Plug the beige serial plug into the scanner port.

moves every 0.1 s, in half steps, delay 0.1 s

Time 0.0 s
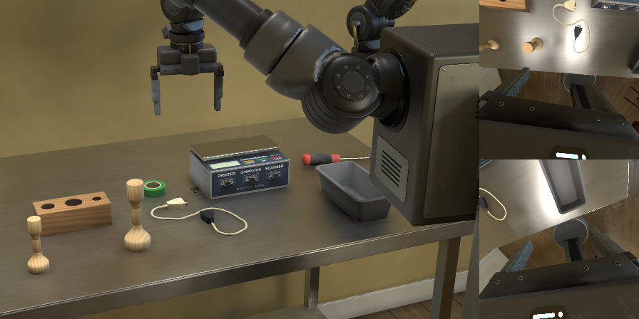C522 R566641645500600500597500524110e619535633 L475628627500600500597500524110e464540568

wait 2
L498498498
L492494496502498500500
L486492495
L480488491504498500500
L473486487504496500500e497492472
L467484485506494500500e497490466
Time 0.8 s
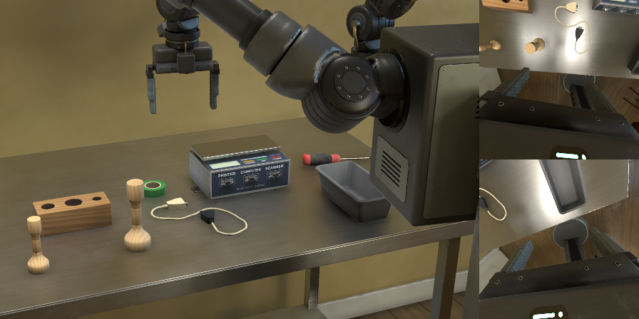C522 R566641646500600500597500524110e619535633 L472627626500600501597499525110e463540566

L465482481506494500500e494492462
L461480478506494498500e492496454
L457480474508494498500e492500450
L453480472510494498500e490502444
L453480468510494498500e489504440
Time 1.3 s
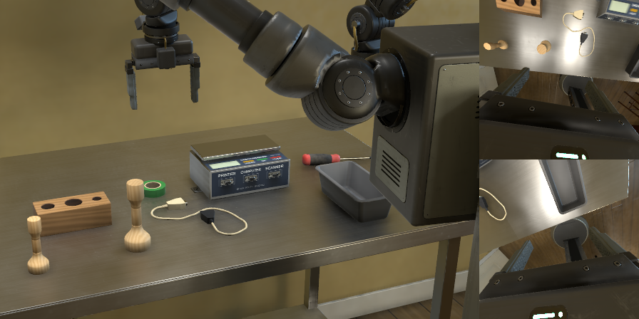C522 R566641646500600500597500524110e619535633 L463623621502600507595496530110e461538555

L452484464510494496500e489508438
L452488462512494494500e489514434
L452490462514494493500e487520432
L454494460514494491500e487524432
L458500460514494491500e487530432
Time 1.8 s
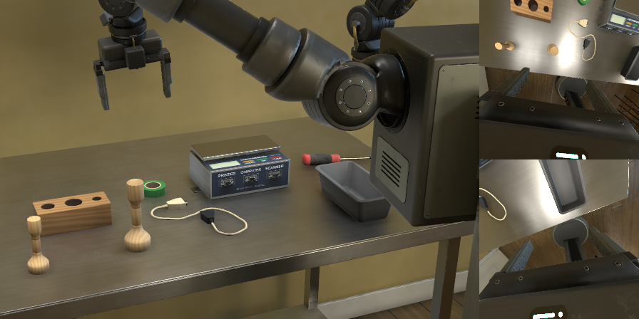C522 R566641646500600500597500524110e619535633 L450619613506598518593488534110e458541539

L462506460516496489500e487538434
L468514463518498489500e487546436
L473520469517500487500e487550440
L477526475517502487500
L483530483519506487500
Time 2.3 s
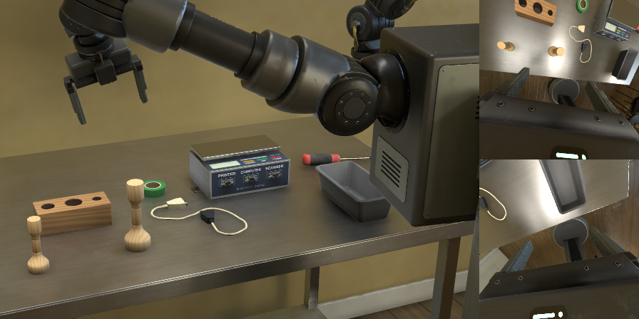C522 R566641645500600500597500524110e619535633 L440622603516593533590472533110e453554520

L492534490519508487500
L498538500521510485500e485570475
L504540510519512487500e483574485
L513540521521514487500e484576495
L517538531522518489500e484570505
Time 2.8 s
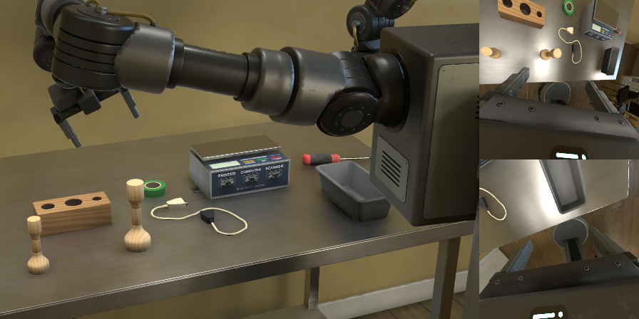C522 R566641645500600500597500524110e619535633 L439630602529584546588458521110e450569515

L524534541522520491500e485566515
L530530549522522491500e485560527
R502500500 L536526559524524493500e485558535
L539518562522526495500e488550545
L541510566522526499500e488542551
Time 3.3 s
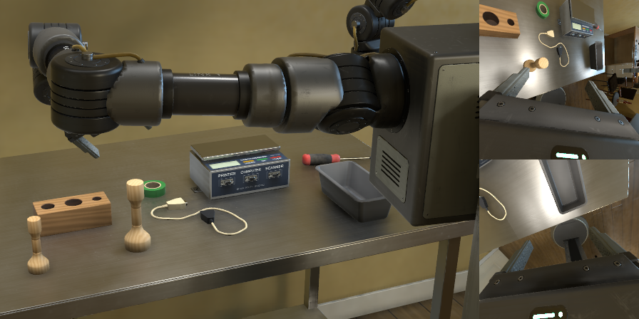C522 R566641645500600500597500524110e619535633 L445638612545571554586449496110e446585519

L541504570522526501500e488536555
L543496572522528505500e491528560
L545486574522530507500e493510564
L543480570520530509500e495496566
L541472568520530511500e497488568
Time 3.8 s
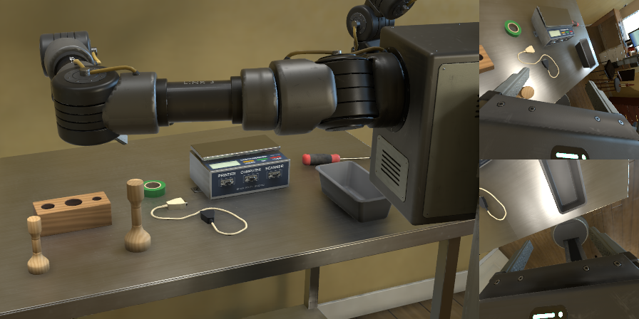C522 R566641645500600500597500524110e619534633 L456639630558562554582453466110e444593534

L539468564519528513500e499480566
L537464561519526515500e503474560
L530460557519524517500e504464554
L526460551517524519500e506460554
L524460547515524521500e510452554
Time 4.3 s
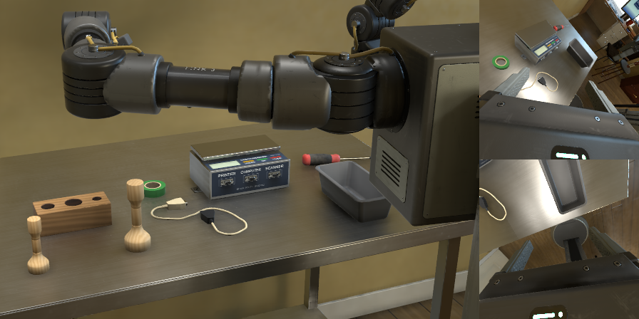C522 R566641645500600500597500524110e619534633 L466631646563560549574471440110e444588550

L524468545511524524500e514448557
L520478545507524530500e521446567
L516498541499526534500e525442573
L512518536493524534500e531444577
L507530528489522534500e535450575
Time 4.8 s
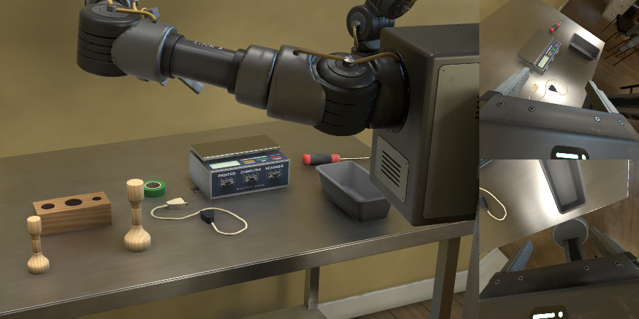C522 R566641645500600500597500524110e619535633 L471625657559570541563492423110e449575566

L501536520487518533500e535462569
L497538514485516531500e537468567
L494536510487514529500e534472559
L494532508487514527500
L494526506489512522500
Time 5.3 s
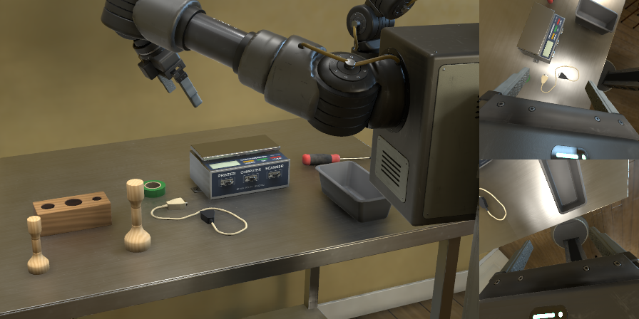C522 R566641645500600500597500524110e619534633 L471633662543587524551499414110e458565583

L492520504489510520500
L492516502491510518500
L494512502493508514500
L494510502495506512500
L496506502496504508500
